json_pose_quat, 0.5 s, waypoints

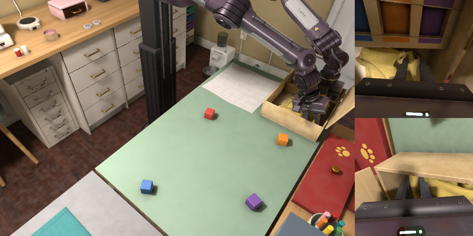R 680 4 38, 38 14 -91, -92 4 -38, 22. L 671 108 39, 14 -17 -98, 99 -4 14, 26. Base. Camera 688 -844 759, -44 54 -72, 79 62 -1
{"right": {"position": [0.680, 0.004, 0.038], "rotation": [0.190, -0.688, 0.695, -0.087], "gripper": 0.022}, "left": {"position": [0.671, 0.108, 0.039], "rotation": [0.108, 0.720, 0.685, -0.008], "gripper": 0.026}, "base": [0.000, 0.000, 0.000]}

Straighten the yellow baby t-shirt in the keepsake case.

{"right": {"position": [0.683, 0.001, 0.063], "rotation": [0.191, -0.688, 0.694, -0.088]}, "left": {"position": [0.682, 0.110, 0.059], "rotation": [0.107, 0.721, 0.685, -0.008]}}
